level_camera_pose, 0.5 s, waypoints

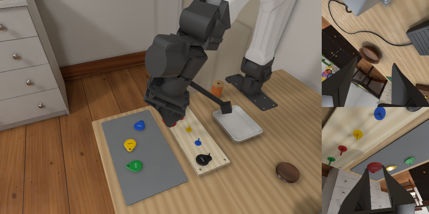R 29 398 381, -42 91 2, -9 -2 -100, 31. L 327 343 -65, -60 78 -21, 73 42 -54, 75. Camera 1225, 1 68 73, 100 -1 0
R507600345458591502491498400031 L582586234440578479573542446075

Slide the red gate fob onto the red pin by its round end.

R517600356459590487527499404026
